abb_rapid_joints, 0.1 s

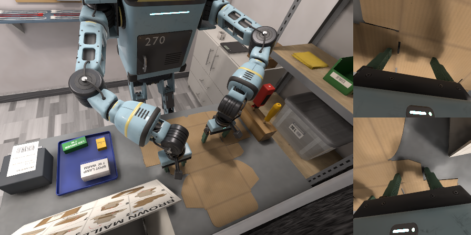R joints 82 24 -84 67 78 -76 49, 556 -148 17, 1 11 -99, -10 -99 -11, 60. L joints 100 15 -117 77 95 -63 55, 502 83 15, 0 0 -100, -10 -99 0, 100. Torso joints 501. Base. Camera 793 -344 673, -53 37 -76, 44 89 12
T_ROB_R: MoveAbsJ [81.9,23.8,-84.2,67.3,78.3,-76.3,48.7], vmax, fine, tool0;
T_ROB_R: g_MoveTo 60.2;
T_ROB_L: MoveAbsJ [100.1,14.6,-117.4,77.0,95.3,-62.6,55.4], vmax, fine, tool0;
T_ROB_L: g_MoveTo 100.1;
Set_torso [500.9];
Set_base [0.0,0.0,0.0];

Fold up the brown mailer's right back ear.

T_ROB_R: MoveAbsJ [83.6,22.0,-83.5,67.3,78.5,-78.2,50.4], vmax, fine, tool0;
T_ROB_L: MoveAbsJ [98.8,14.5,-117.7,75.9,95.1,-61.5,54.8], vmax, fine, tool0;
T_ROB_L: g_MoveTo 100.0;
Set_torso [499.9];
Set_base [0.2,-0.1,0.0];
